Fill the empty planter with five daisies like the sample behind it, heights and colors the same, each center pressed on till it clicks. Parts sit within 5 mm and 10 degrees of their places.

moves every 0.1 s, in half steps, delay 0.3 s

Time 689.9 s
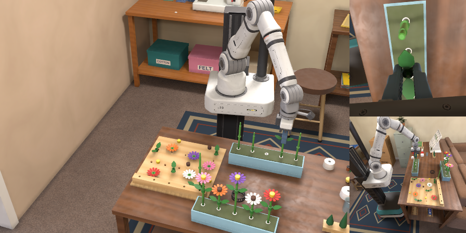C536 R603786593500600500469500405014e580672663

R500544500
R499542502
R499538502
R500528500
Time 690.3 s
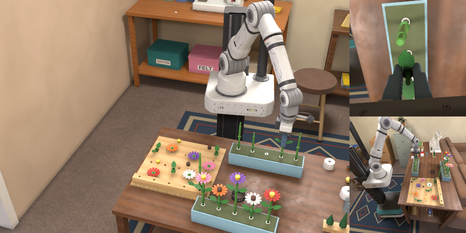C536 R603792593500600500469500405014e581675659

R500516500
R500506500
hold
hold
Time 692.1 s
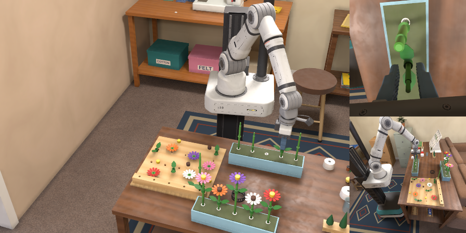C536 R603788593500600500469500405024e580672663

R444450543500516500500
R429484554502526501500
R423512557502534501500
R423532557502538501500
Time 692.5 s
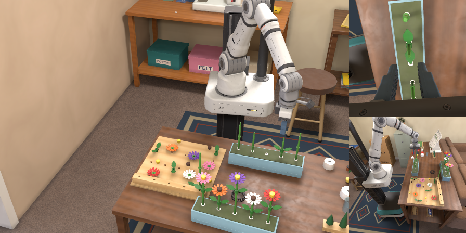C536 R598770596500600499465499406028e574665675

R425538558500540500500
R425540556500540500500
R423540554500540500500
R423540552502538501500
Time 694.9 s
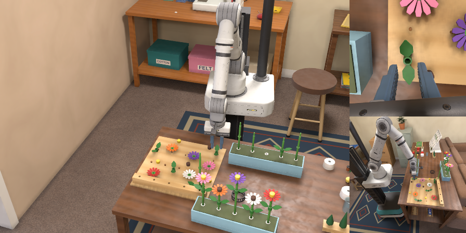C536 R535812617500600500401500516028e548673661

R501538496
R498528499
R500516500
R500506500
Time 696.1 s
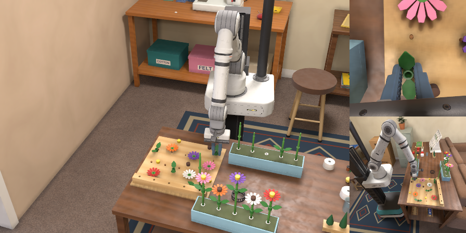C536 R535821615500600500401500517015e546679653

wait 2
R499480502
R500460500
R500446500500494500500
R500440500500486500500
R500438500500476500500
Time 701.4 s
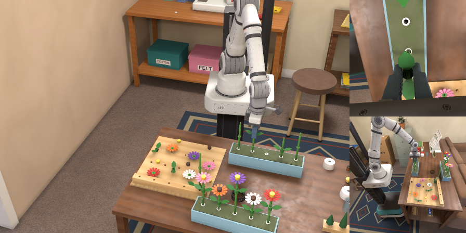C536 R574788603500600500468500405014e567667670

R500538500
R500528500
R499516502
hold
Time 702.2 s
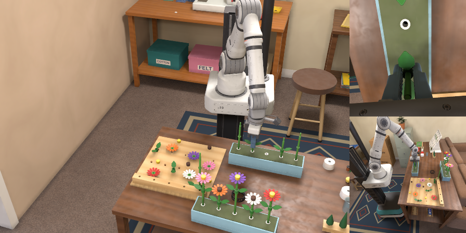C536 R574799603500600500468500405014e568671663

R500500500
hold
hold
hold
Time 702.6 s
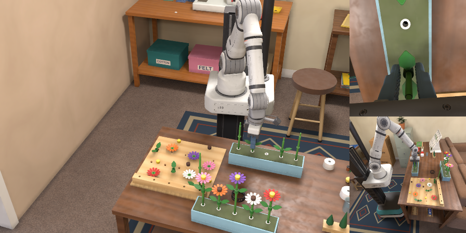C536 R574799603500600500468500405024e568671663

R500478500
R500454500
R500426500
R500410500
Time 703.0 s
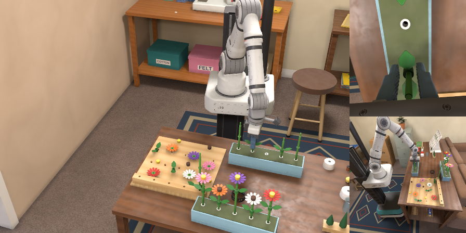C536 R574796603500600500468500405024e568670664

R496398499
R484398501500500500497
R458416498
R433442492
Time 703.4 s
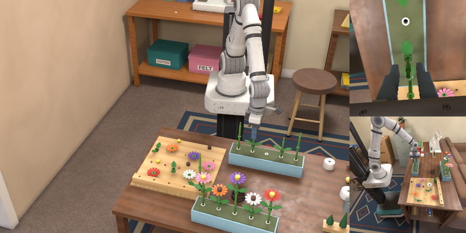C536 R573780603500600500468500405024e566664675

R416464471
R409478451
R413484433
R416486426500502500500
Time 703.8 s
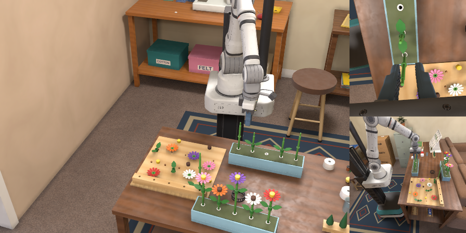C536 R561766601500600500468500405021e562662681

R421484422
R424484419500500500500
R425484417
R428486417
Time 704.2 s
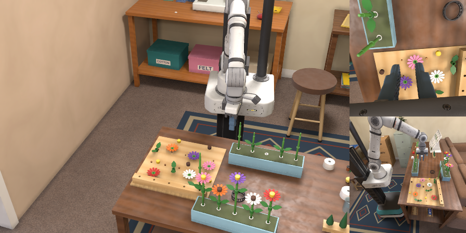C536 R544763586500600500467500406021e556667670

R428484417
R428486417
R430490421
R436498429
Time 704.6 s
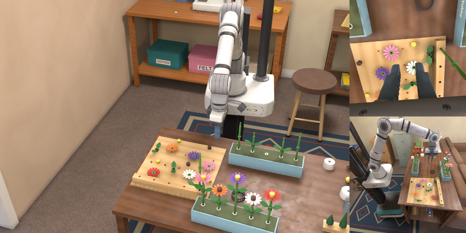C536 R528759569500600501468501405021e549676656

R453506446
R471514465
R486514482
R495510494
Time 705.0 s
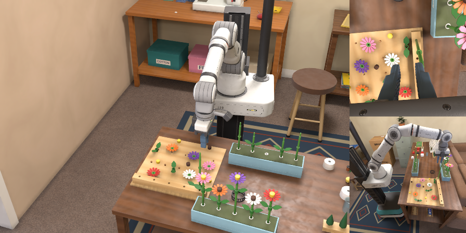C536 R515758555500600501468501405021e541690643

R498506499
hold
hold
hold
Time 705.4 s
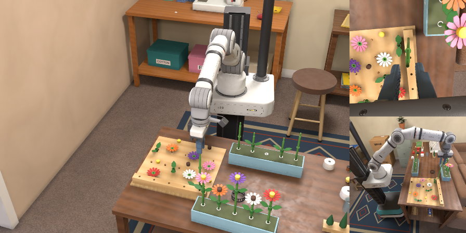C536 R513761552500600500468500405021e540693640

R500520500
R502544501
R502562501
R500562500
R500546500
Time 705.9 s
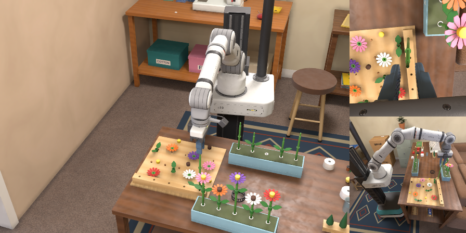C536 R513763552500600500468500405021e540693640

R500526500
R502510501
hold
hold
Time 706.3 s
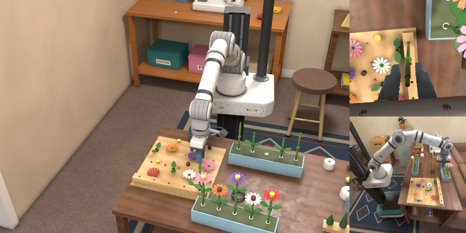C536 R513774552500600500468500405021e540695638

R500500500500502500485
hold
hold
hold
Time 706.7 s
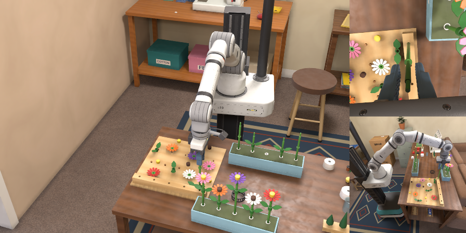C536 R513775552500600500468500405021e540695638

hold
hold
R500480500500500500497
R500458500
R502434501
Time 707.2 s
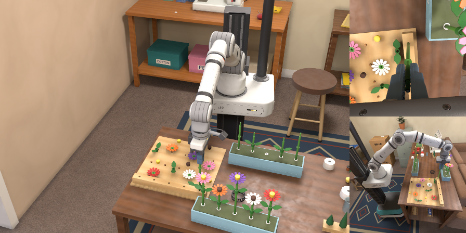C536 R513775552500600500467500406007e540695638

R508426506
R528424519
R554428534
R578446547
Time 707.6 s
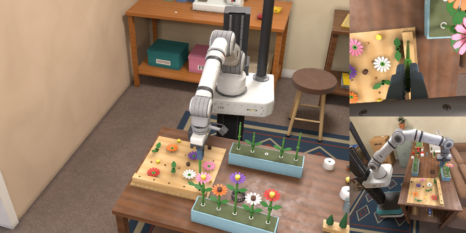C536 R514764552500600500467500406007e540692640

R589468555
R593486559
R595492560
R596494559
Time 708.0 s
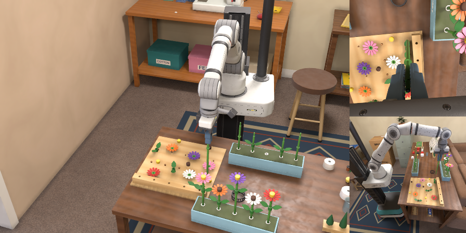C536 R526753560500600500467500406007e548680650

R595496557
R595496557
R595494560
R595494560
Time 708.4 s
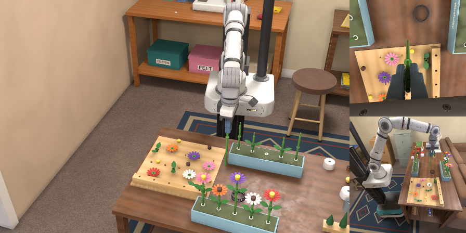C536 R546751572500600500467500406007e557671663

R595494557
R595496557
R592500558
R580504551
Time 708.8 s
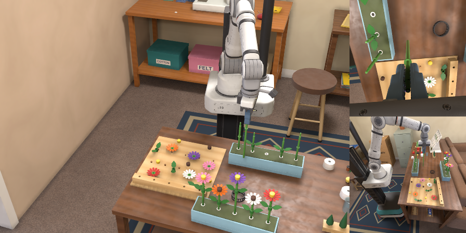C536 R568750585500600500467500406007e564665674

R564510539
R542516524
R523516515
R511514509
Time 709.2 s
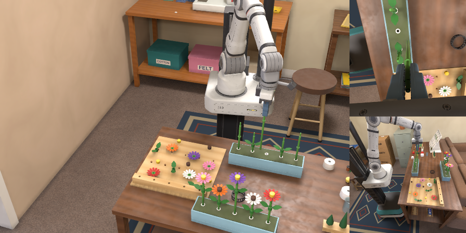C536 R583751595500600500467500406007e569662681

R505510504
R503508500
hold
R500500500
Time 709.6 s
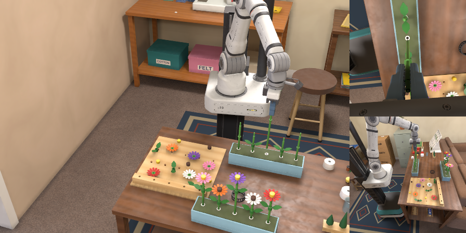C536 R588754598500600500467500406007e570662682

hold
R499502502
R499516502
R497532500
R498536499
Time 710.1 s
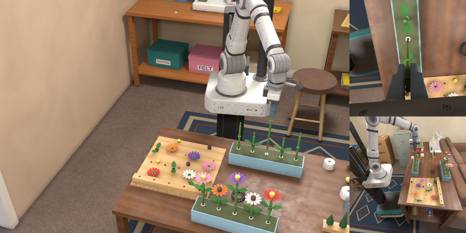C536 R588754598500600500467500406007e570662681

R500532500
R502532501
R499538502
R500546500
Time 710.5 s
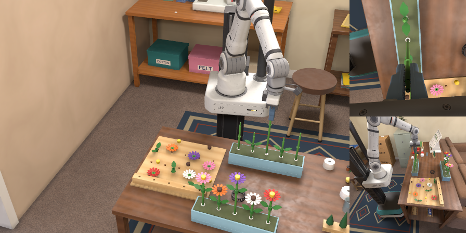C536 R588761597500600500467500406007e570663679

R500546500
R500536500
R499522502
R499510502
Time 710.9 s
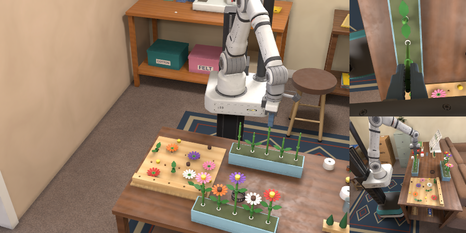C536 R588770597500600500467500406007e571664675

hold
hold
R500502500502500501510
hold
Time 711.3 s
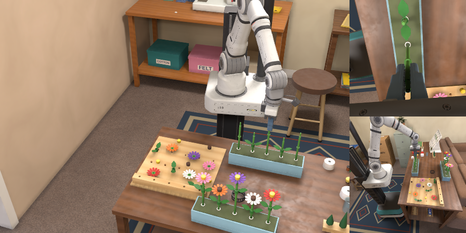C536 R588772598500600500467500406007e571665674

R500500500
hold
hold
hold
hold
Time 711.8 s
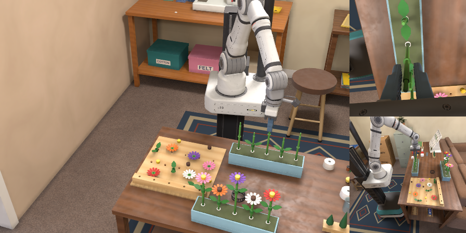C536 R588773598500600501467500406017e571665674

R500478500
R500454500
R498424503
R494410505500500500511
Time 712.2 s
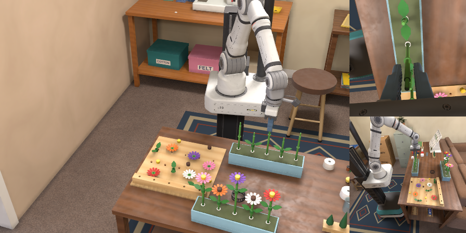C536 R588772598500600501467501406017e571665674

R477422520500506500500
R459450534500516500500
R434492547500528500500
R418524551500534500500
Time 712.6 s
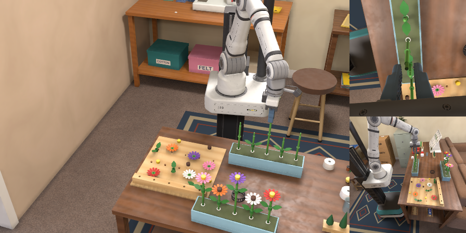C536 R587756598500600500467500406017e569661683

R408544545500538500500
R403546534500538500500
R401548525502538501500
R399548521502538501500
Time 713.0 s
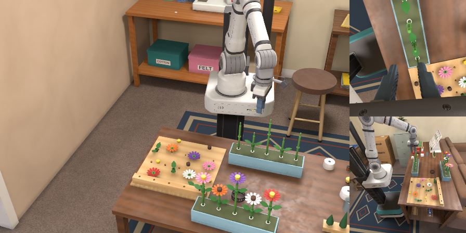C536 R573756608500600500448500414028e564659692

R398548518500538503500
R397548517500538503500
R396548514500538503500
R396548511500538500500
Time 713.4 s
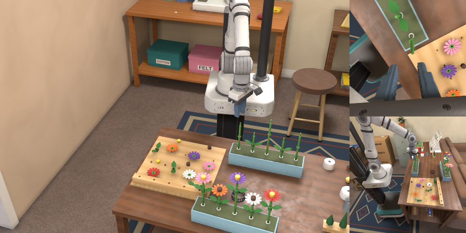C536 R552766613501600500427501432028e559659691

R397548509500538500500
R396548511499538502500
R397548512500538503500
R397548512500538503500
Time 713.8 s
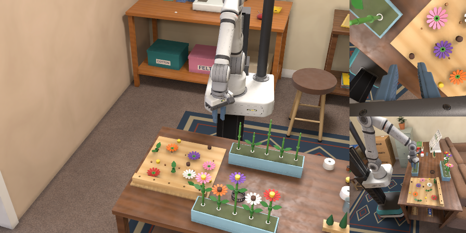C536 R531776616501600500411501454028e552661685

R397548509502538501500
R397548509500538500500
R397548509499538502500
R397548512500538503500
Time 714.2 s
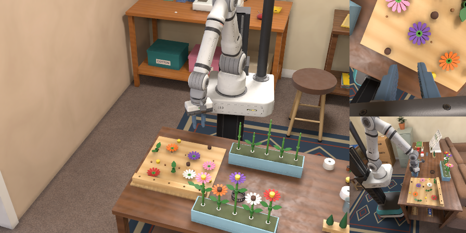C536 R510786619500600500402500480028e541666678

R397548512500538503500
R399550511500538500500
R404552510500538500500
R416552508502538501500
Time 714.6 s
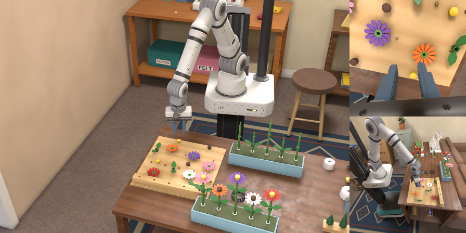C536 R486797622500600500401500511028e527673672

R440546507500530503500
R465536503499522502500
R486524502499512502500
R494514501
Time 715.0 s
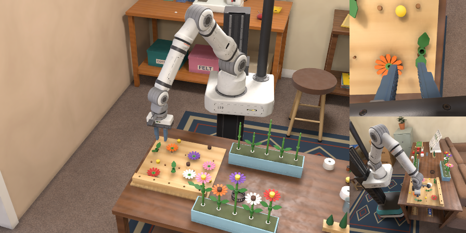C536 R469806624501600501406501535028e514682668

hold
R500502500
hold
hold
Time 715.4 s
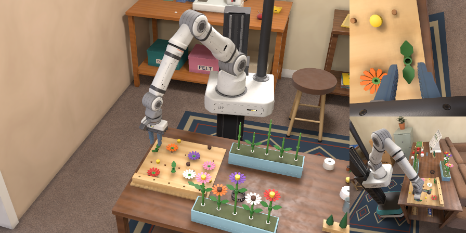C536 R466811624500600500409500541028e512684667

R500514497
R500528497500502500500
R500540497
R500538500500502500500
R500528500500502500500
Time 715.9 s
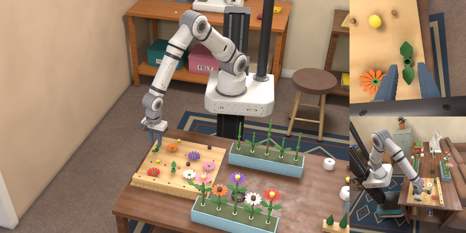C536 R466813624500600500409500541028e510686665

R500516500
hold
hold
R500500500500500500483
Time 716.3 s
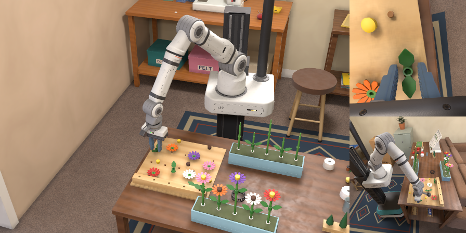C536 R466819623500600500410500543028e508689663

hold
R500502500
hold
hold
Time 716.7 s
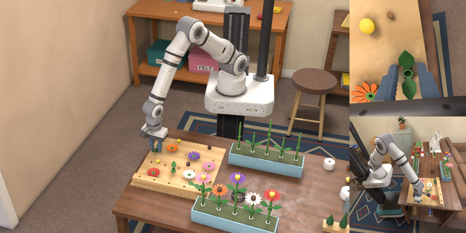C536 R466820623500600500410500543021e508689663

hold
hold
R500500500500500500495
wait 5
R503478500
R511456496
R539440485500494500500
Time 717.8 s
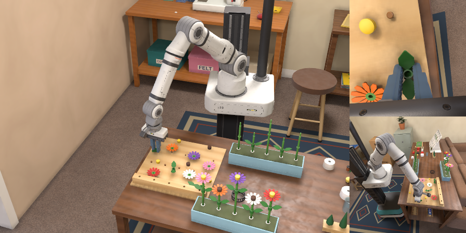C536 R466820623500600500410500543014e508689663

R568438474500486500500
R588444464500476500500
R598454461500470500500
R600460458501466498500
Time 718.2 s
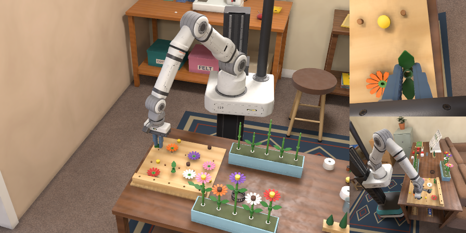C536 R476808620500600500407500537014e516682665

R601462457501466498500
R603462458498466499500
R602462459498466499500
R602462462501468498500
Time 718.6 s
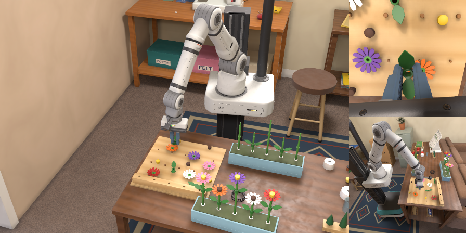C536 R494800612500600501401500517014e530675665

R602462459501468498500
R602462462498466499500
R602462465498466499500
R604462469501466498500
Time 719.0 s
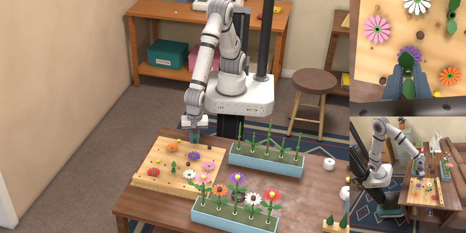C536 R515792603500600501400500493014e542671665

R606462467501468498500
R606462470498468499500
R605462475498466499500
R605462477498466499500
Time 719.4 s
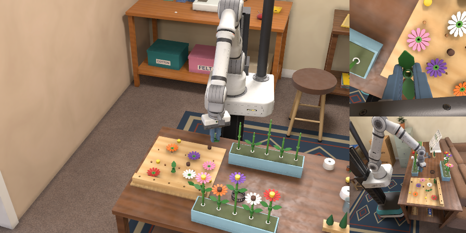C536 R540783595500600501406500466014e552669667

R607462479501466498500
R609462480501466498500
R609462483500468500500
R608464484498468499500
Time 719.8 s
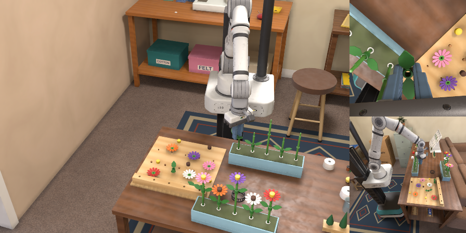C536 R562775590500600500417500444014e561667668

R609462485500466497500
R608462484501466498500
R608464484500466500500
R608466487500466500500
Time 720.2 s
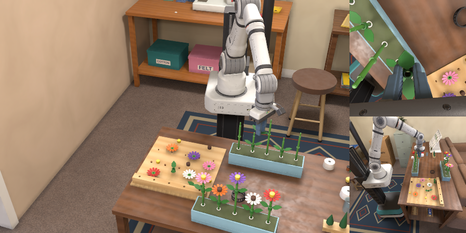C536 R584767587500600500433500426014e569668668

R605466487501468498500
R590476488500468497500
R569490489500468497500
R545500494498474499500
